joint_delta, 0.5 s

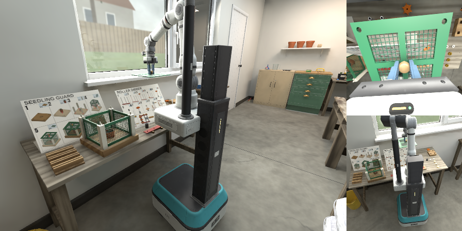R joints -1 0 119 0 61 -8, 441 9 1087, 1 0 -100, 16 -99 0, 27. Torso joints 483. Base. Camera -638 767 1209, 69 -64 -35, -68 -73 0

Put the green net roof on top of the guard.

R259466538504497733473 B500500500
